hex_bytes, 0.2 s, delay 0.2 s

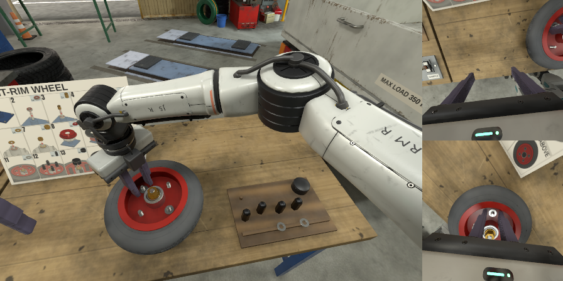R -187 451 261, 0 100 0, 58 0 81, 31. L -398 361 116, 0 100 0, 98 0 17, 104. Base. Camera 1363, 0 72 69, 100 0 0

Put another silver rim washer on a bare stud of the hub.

6B48986E17FD80A8C3B908008008008008008002F4800800800
